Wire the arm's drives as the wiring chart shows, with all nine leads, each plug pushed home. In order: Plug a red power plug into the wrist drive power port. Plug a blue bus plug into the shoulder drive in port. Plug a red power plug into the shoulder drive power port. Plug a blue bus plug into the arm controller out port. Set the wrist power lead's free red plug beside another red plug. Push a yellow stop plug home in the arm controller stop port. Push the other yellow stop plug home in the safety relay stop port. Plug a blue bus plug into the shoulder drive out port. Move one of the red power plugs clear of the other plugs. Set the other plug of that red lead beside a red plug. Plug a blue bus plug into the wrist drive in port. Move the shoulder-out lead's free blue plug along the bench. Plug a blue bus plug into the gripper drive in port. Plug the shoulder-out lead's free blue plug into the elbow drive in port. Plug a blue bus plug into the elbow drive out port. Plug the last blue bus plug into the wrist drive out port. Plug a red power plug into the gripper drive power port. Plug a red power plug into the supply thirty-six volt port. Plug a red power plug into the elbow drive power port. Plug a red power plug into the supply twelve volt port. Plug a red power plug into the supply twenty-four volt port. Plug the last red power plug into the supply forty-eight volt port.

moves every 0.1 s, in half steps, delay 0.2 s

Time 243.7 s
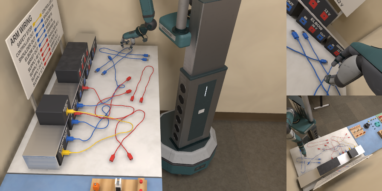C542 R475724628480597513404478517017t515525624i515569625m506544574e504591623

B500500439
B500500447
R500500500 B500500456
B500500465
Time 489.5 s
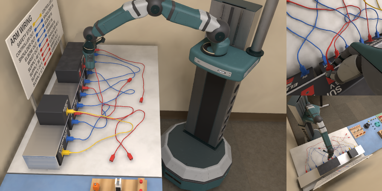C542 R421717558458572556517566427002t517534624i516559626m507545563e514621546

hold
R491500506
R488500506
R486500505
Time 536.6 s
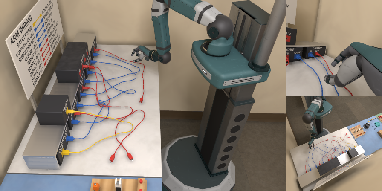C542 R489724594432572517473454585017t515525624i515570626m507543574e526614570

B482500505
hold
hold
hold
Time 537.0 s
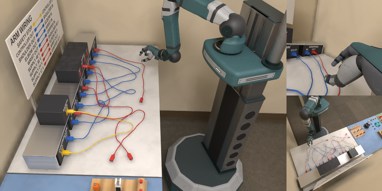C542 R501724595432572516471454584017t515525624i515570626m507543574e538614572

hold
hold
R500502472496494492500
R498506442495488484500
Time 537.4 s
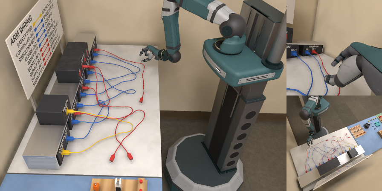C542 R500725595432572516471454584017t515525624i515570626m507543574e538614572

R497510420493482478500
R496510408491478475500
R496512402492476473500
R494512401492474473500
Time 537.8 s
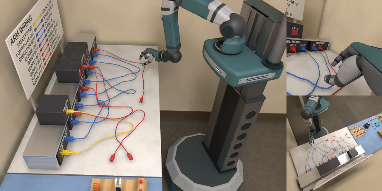C542 R501726584439579508460460582017t515525624i515570626m507543574e535610567

R494510401494472474500
R494510399494470472500
R494512397496468472500
R492512399496468474500
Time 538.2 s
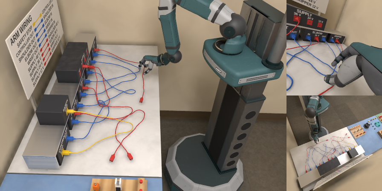C542 R501729564455589494439474575017t515525624i515570626m507543574e530604556

R494512403496468474500
R493510411497470476500
R495508426499474480500
R494506441499480486500
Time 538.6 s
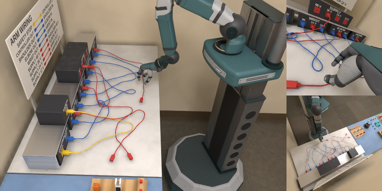C542 R501732543476596484419490558017t515525624i515570626m507543574e527598542

R496504466498488492500
R499500486
hold
hold
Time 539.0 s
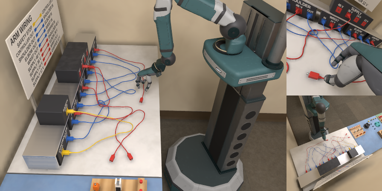C542 R501734531489598481411499546017t515525624i515570626m507543574e525595533

R495520486498496500500
R492542473498494500500
R492554473498494500500
R493552480498496500500
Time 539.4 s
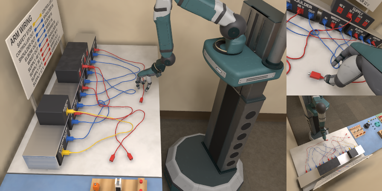C542 R501735529490598481411500545017t515525624i515570626m507543574e525597531

R497544488
R500534494500498500500
R500520498
hold
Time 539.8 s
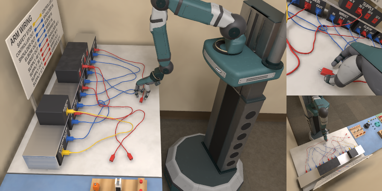C542 R499746525491597479409501542017t515525624i515570626m507543574e520608529

hold
Rt500504500i500495500
hold
Rt500504500i500494500
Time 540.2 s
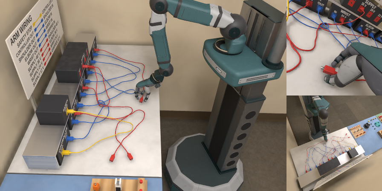C542 R500748525491597479409500541017t515525624i515569626m507543574e519610529

Rt500504500i500494500
Rt499504500i500494500
Ri501494500
Rt500504500i501494500
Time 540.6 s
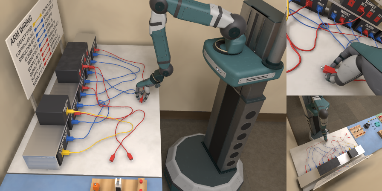C542 R500748525491597479409500541008t516530624i515563626m507543574e519610529

Rt500501500i500497499
Rt501504499i501495498m500500498
Rm500500497
R500500500498504502500t501506499i501494499m500500497
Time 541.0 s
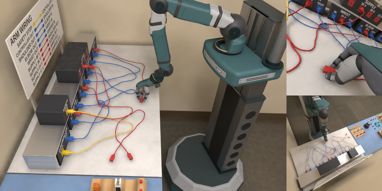C542 R500748525491597479409500541006t515531625i516560626m507543574e519610529

R502502502488518507500m500500497
R506504506477532515500
R508506506473538520500
R508508504471538522500
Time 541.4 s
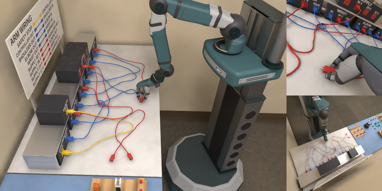C542 R499748525486596475413500549005t515532625i516559626m507543570e519611529

R508510502468536526500
R508510502470534530500
R508512502470530534500
R508512502472526532500
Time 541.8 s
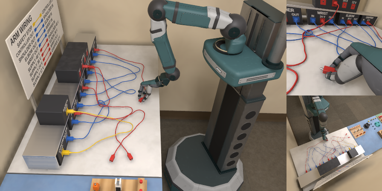C542 R500748525461584462429500571004t516532625i516559626m507544569e517620531

R506508502483516521500
R502506502494506508500
hold
hold
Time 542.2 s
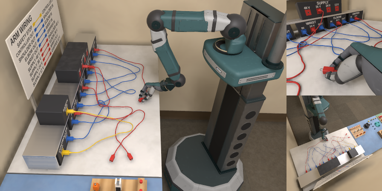C542 R500748525441568457441500581004t516532625i516559626m507544569e517633532

R500504500500500500500t500513496i502487495m500500499
R500500500t501524491i504476490m500500498
R500482502t502534484i506467482m500500497
R500460502m500500497
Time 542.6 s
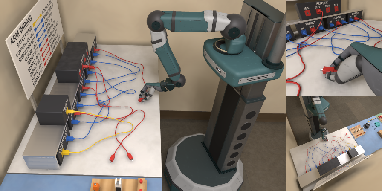C542 R500749525441568457441500581004t516532625i516558626m507544569e517634532

R502448500t502527489i505473487m500500497
R500450500t502519494i504480492m500500497
R500470500t502515495i503483494m500500497
Rm500501498
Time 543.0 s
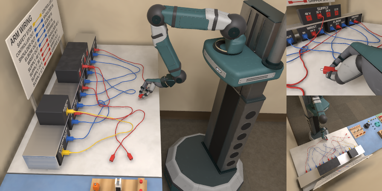C542 R501740525441568457441500581002t515534624i517558626m507544565e517627532

Ri497483493
hold
Rt504516495
hold
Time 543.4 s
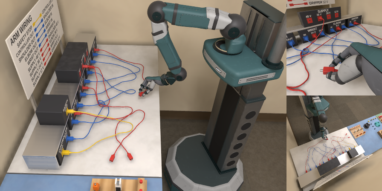C542 R501738525441568457441500581003t514533624i518558626m507545563e517623532

hold
hold
R488486527500506500500
R474474557500514500500
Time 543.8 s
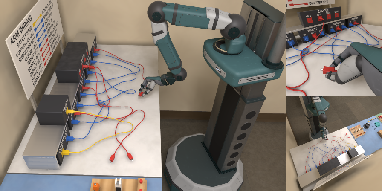C542 R501738525441568457441500581004t516533624i517558626m507545563e517623532

R467464578500518500500
R465460586500520500500
R465460588500520500500
R467464584500518500500
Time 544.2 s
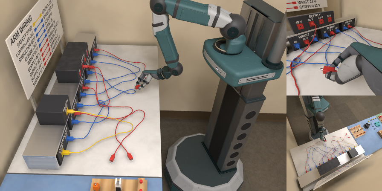C542 R495732538437568463450500587004t516533624i517558626m507545563e520616538

R472468572500514500500t503517495i502484494
R479476555502510500500
R490486531
R499494512500502500500
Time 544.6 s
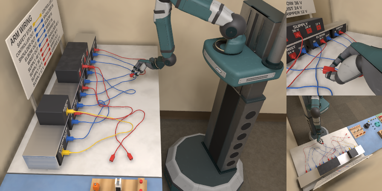C542 R487725554433568471460500592004t517533625i516558626m507545563e526605547

Rt501517494
hold
B501500500
B510500500
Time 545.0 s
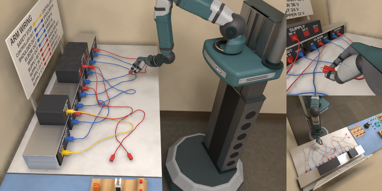C542 R487724556432568472462500592004t518533625i516558626m507545563e527603549

B524500500
B535500499
B536500499
Rt500516495 B526500499
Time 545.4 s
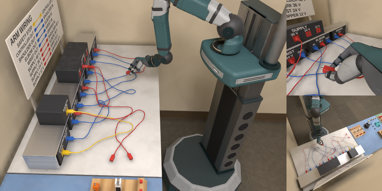C542 R481723554432568472462500592004t518533625i516558626m507545563e523603547

R504498502500500500500
hold
hold
hold
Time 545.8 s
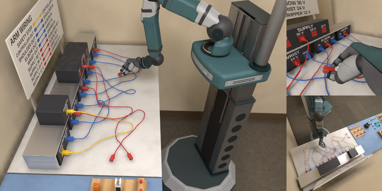C542 R472724552432568472462500592004t517533625i516558626m507545563e512603545

hold
hold
Rt499517494
hold
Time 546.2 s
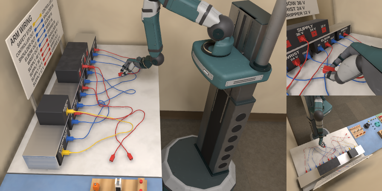C542 R472724552432568472462500592004t517533625i516558626m507545563e513603545

R500500500
hold
hold
hold
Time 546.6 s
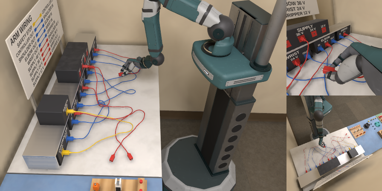C542 R472724552432568472462500592004t516533625i516558626m507545563e513603545

R481496519494506496500
R461490542486512493500
R446486559481516489500t501518494i503482493
R440484568479518487500t502521492i504478491
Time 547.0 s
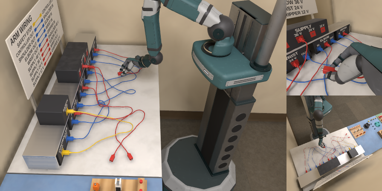C542 R469723555433568472464504593004t516533624i516558626m507545563e513602545

R437482572477520487500t502525490i505475489
R437482574477520487500t502528488i505473487
R437482576479520487500t503530487i506470485
R439484574479520487500t503533484i507467482
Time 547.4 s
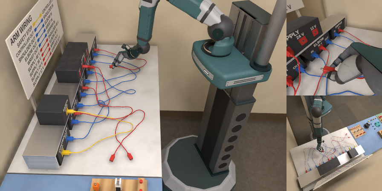C542 R456720568435569469478522595003t516533624i516558626m507545563e518595547

R439484574479520487500t503533485
R439484572479520487500
R446484567483518489500
R454488559485516489500
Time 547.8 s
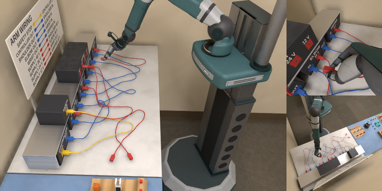C542 R442717583437571468495538592003t516534624i516558626m507545563e519595550

R463490548487514491500
R472492536490510493500
R485494521
hold
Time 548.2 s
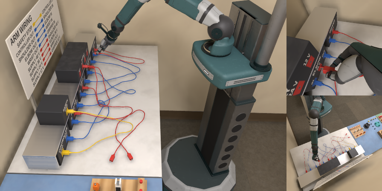C542 R432715594439572467509548587003t516534624i516558626m507545563e518601553

Rt502527489i505473487
Rt501519493i504480492m500501499
R498502500500502500500t501516495i503483494
R486512501496506500500
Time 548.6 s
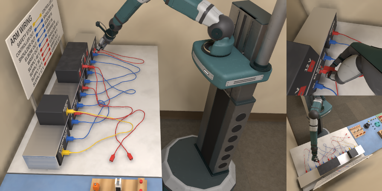C542 R431714596439572467510549587003t516534624i516558626m507545563e518603554

R472520500492510500500
R470516500t503518494i501481493m500500501
R474506500498502500500t504517494i502483493
R486498501
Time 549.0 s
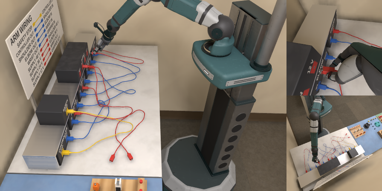C542 R427717596438571467514552584004t514533625i517558626m507546562e516607554

hold
hold
Rt501517495i502484494
hold
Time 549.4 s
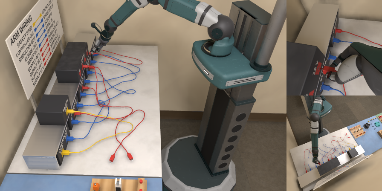C542 R424717596438571466514552584004t516533624i516558626m507546563e515610554

R500500500498502498500
R498500500496502494500
R494500500
R494500500498500498500
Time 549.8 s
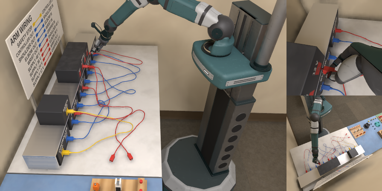C542 R424717596438571466515553583004t515533625i516558626m507546563e515610554

R494500500
R494500500
R492500502
R492500502
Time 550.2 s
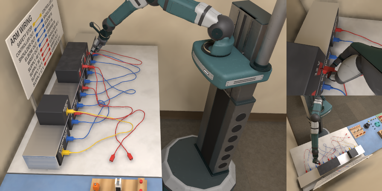C542 R423717596439571465516554583004t515533625i516558626m507546563e514612554

Rt504520493i504480493
Rt504523491i504477490
Rt505526489i504474488
Rt505527488i503469484
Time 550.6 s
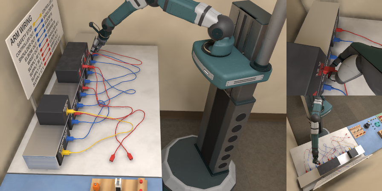C542 R423717596439572465516554583003t515534624i518559626m507546563e514613554

Rt506530486i504467482
Rt507532485i506466482
Ri507467483
hold
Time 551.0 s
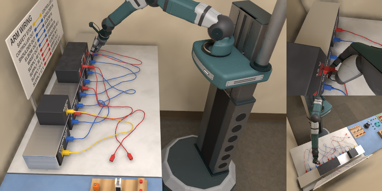C542 R422717596439572465516554583003t514534624i516558626m507546563e514613554

hold
R492496498
R486494495
R484494495
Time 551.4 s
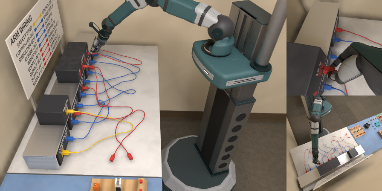C542 R422717596439571465516554583003t515534624i516558626m507546563e514613554

R480496497
R478496497
R476496497500500502500
R474498496t505531486i507465482
